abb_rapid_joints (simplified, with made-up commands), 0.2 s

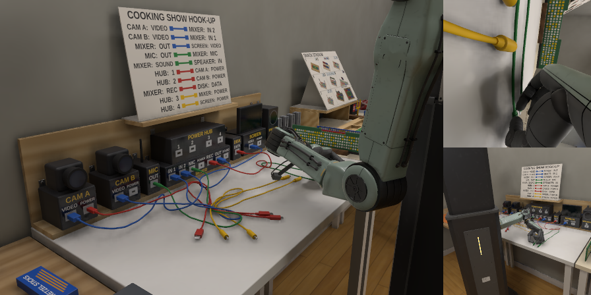R joints 85 2 96 -64 -98 19, -99 -363 7, -60 55 -58, -68 -73 1, 5, tips 22 40 129, 24 74 131, 8 53 86, -14 48 79. Torso joints 655. Base. Camera 624 500 426, -33 -90 -27, -94 35 -1
MoveAbsJ [85.0,1.7,96.4,-63.6,-98.2,18.8], v10, fine, tool0;
g_MoveTo 4.7;
Set_thumb [22.1,39.7,128.5];
Set_index [23.8,73.6,130.6];
Set_middle [8.0,53.3,86.4];
Set_ring [-13.7,48.1,78.8];
Set_torso [654.8];
Set_base [0.0,0.0,0.0];

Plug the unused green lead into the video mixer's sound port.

g_MoveTo 4.1;
Set_thumb [22.7,39.7,128.8];
Set_index [23.8,72.7,130.6];
Set_middle [8.0,52.6,89.7];
Set_ring [-13.7,48.2,78.9];
